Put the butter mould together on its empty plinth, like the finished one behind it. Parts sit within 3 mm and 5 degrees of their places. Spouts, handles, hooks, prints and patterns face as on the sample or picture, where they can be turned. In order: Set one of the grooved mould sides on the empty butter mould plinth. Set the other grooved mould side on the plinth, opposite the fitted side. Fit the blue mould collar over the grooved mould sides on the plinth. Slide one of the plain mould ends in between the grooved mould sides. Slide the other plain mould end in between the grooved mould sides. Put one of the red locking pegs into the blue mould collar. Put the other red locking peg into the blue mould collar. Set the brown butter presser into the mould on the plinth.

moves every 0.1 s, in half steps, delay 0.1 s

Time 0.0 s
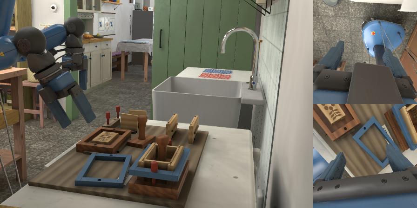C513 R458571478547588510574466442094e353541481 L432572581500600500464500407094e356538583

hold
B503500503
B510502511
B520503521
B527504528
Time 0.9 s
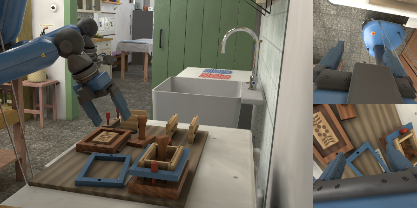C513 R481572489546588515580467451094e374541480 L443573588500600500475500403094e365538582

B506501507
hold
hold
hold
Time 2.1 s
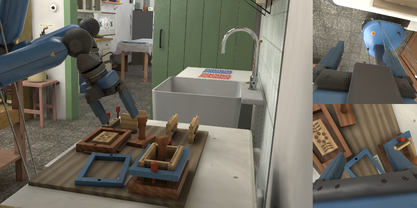C513 R483571491546587516582465454094e379541480 L444572589502600501476501403094e368538582

R502490470486482496500 L539500483509520487460
R501484458479474491500 L557502472511530489500
R500478446475466490500 L569504464515538494500
R501476437472462489500 L576502460518544499460
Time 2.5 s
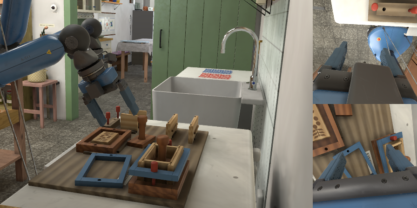C513 R483568484548587513586457472094e379541479 L454573584509599507460510409073e371539585

R502476433470460488500 L580502459519546503466
R502476433470458488500 L580504459521546507500
R502474433470458488500 L580504459521544509500
R502474431468458488500 L580502459524544510500
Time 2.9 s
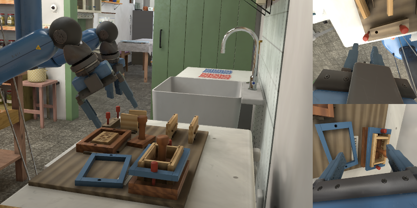C513 R483562467553585508583447515094e379541477 L474574574510597521428522434031e395542584

R500474434468458488500 L578502460524546510500
R501474435470460488500 L578504460522544511500
R501476437472462487500 L578504460522544513500
R500478442472464489500 L580504459523544514500
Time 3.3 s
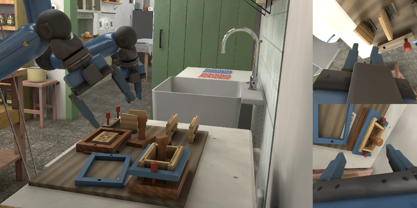C513 R484557454558581506570447547094e381541475 L489575566511594533410524463031e409540578

R501480452475468492500 L580504459523540516500
R502484462481476493500 L578504460524538520500
R501490473488484495500 L576506460522538521500
R500494484491490496500 L570508462520536521500
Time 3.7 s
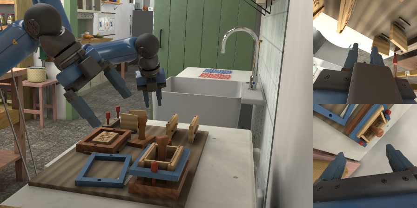C513 R484553443561579506553453570094e383541472 L509576556510587548401511500031e432531564

R500496492 L561508466517530516500
R499498498500498500500 L551510473511526511500
L535512484508518506500
L520510490504512501500
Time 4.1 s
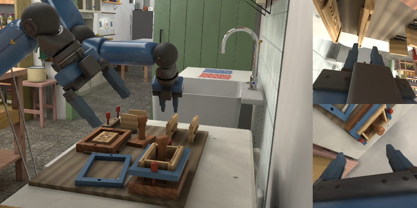C513 R484553442562578507551454573094e383540472 L520578550511583555402500519031e443523557

L509506495
hold
hold
L499516502
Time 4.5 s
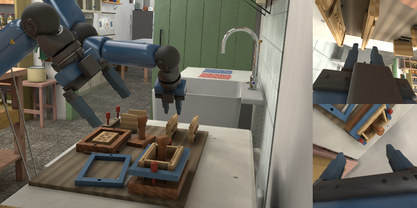C513 R484553442562578507551454573094e383540472 L522579549513582555403500523031e445521555

L499530504
L501532502
L500528500
L500518500498500501500
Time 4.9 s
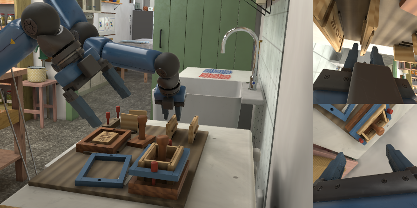C513 R484553442562578507551454573094e383540472 L522586549513582556403500523031e446520555

hold
L500500500500500500500
L500500500500500500469
hold
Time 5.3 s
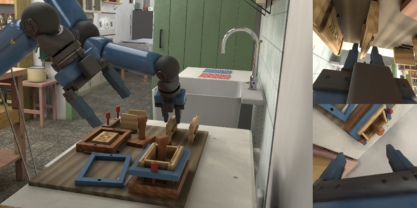C513 R484553442562578507551454573094e383540472 L522587549513582555403500523031e446519555

hold
hold
hold
hold
hold
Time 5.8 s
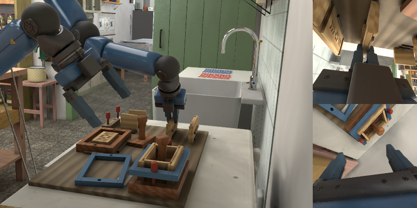C513 R484553442562578507551454573094e383540472 L522587549513583555403500523012e446519555

hold
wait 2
L498486501
L498470501
L498456501498498499500
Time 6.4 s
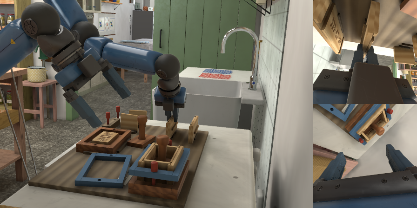C513 R484553442562578507551454573094e383540472 L522585549513583555403500523012e446520555

L496446499495494497500
L486440494489482491500
L478440487482470480500
L470450483476464473500
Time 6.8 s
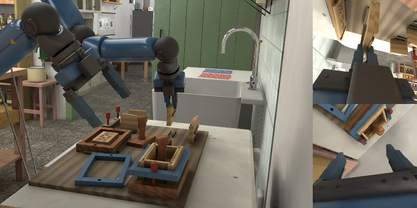C513 R484553442562578507551454573094e383540472 L520573548513586550401507513012e443523557

L468462482471460471500
L467470480467456472500
L467476480466452474500
L466482481467450480500
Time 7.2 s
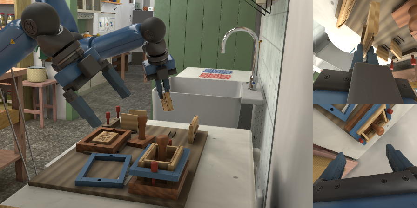C513 R484553442562578507551454573094e383540472 L513564544519592534407528477012e435529561

L466486481467448484500
L465488479467448486500
L463490479466446491500
L463492479467444495500
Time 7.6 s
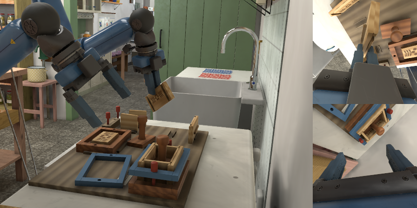C513 R484553442562578507551454573094e383540472 L505561539520596517428526436012e428533565

L464494481468444498500
L461496480467444501500
L461496480468444503500
L461498480469444507500
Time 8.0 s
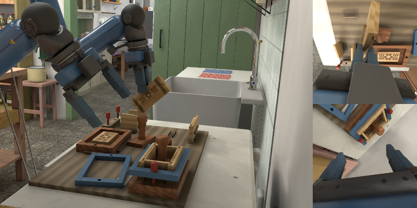C513 R484553442562578507551454573094e383540472 L496560535517599501462507408012e423536568

L463500479469444509500
L463502479470444510500
L461502480469444515500
L459504478470446519500
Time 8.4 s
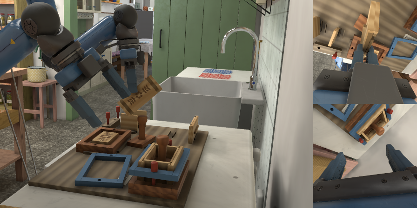C513 R484553442562578507551454573094e383540472 L487561530512597481511480403012e416539573

L461506478472446520500
L459508480475446523500
L459510480476448527500
L459510480479448531500
